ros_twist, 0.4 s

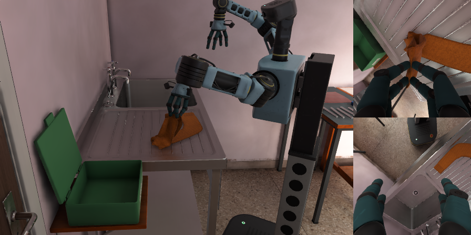R 428 -261 410, 0 1 -100, 19 98 1, 112, tips 19 -66 131, 19 66 131, -19 66 131, -19 -66 131. L 408 246 190, 4 39 -92, -11 -91 -39, 0, tips 19 6 131, 19 -10 131, -19 -13 130, -19 2 130. Base. Camera -149 1273 683, 43 -81 -40, -88 -48 1

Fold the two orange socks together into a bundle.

right_twist: {linear: {x: 0.000, y: -0.001, z: 0.000}, angular: {x: 0.00, y: 0.00, z: 0.00}}
right_gripper: {position: 0.112}
right_thumb: {thumb_x: 0.000, thumb_y: 0.000, thumb_z: 0.000}
right_index: {index_x: 0.000, index_y: 0.000, index_z: 0.000}
right_middle: {middle_x: 0.000, middle_y: 0.000, middle_z: 0.000}
right_ring: {ring_x: 0.000, ring_y: 0.000, ring_z: 0.000}
left_twist: {linear: {x: -0.013, y: -0.113, z: -0.105}, angular: {x: 0.13, y: -0.02, z: 0.01}}
left_gripper: {position: 0.000}
left_thumb: {thumb_x: 0.000, thumb_y: 0.000, thumb_z: 0.000}
left_index: {index_x: 0.000, index_y: 0.000, index_z: 0.000}
left_middle: {middle_x: 0.000, middle_y: 0.000, middle_z: 0.000}
left_ring: {ring_x: 0.000, ring_y: 0.000, ring_z: 0.000}
cmd_vel: {linear: {x: 0.000, y: 0.000}, angular: {z: 0.000}}
